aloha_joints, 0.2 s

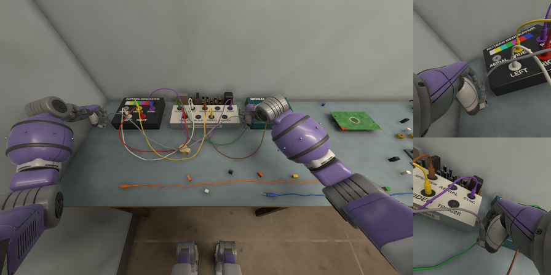R joints 53 31 -35 97 21 -72 44, 568 -174 840, 1 10 -99, 99 -13 0, 2, tips 18 35 106, 19 57 108, 6 45 63, -10 43 56. L joints 48 35 8 71 38 -66 -5, 566 463 840, 2 -11 -99, -98 -20 0, 1, tips 18 -35 106, 19 -57 108, 6 -45 63, -10 -43 56. Torso joints 451. Base. Head 0 55. Camera 150 0 1325, 57 0 -82, 0 -100 0
[0.835, 0.613, 0.148, 1.235, 0.660, -1.150, -0.095, 0.01, 0.018, -0.035, 0.106, 0.019, -0.057, 0.108, 0.006, -0.045, 0.063, -0.010, -0.043, 0.056, 0.923, 0.546, -0.608, 1.695, 0.370, -1.262, 0.777, 0.02, 0.018, 0.035, 0.106, 0.019, 0.057, 0.108, 0.006, 0.045, 0.063, -0.010, 0.043, 0.056, 0.451, 0.000, 0.000, 0.000, 0.001, 0.960]

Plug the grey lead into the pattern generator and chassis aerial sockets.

[0.811, 0.587, 0.122, 1.266, 0.600, -1.129, -0.058, 0.00, 0.019, -0.041, 0.103, 0.020, -0.052, 0.105, 0.006, -0.044, 0.063, -0.010, -0.043, 0.056, 0.925, 0.505, -0.644, 1.668, 0.301, -1.266, 0.793, 0.00, 0.019, 0.041, 0.103, 0.020, 0.051, 0.105, 0.006, 0.045, 0.062, -0.010, 0.043, 0.056, 0.451, 0.000, 0.000, 0.000, 0.002, 0.959]
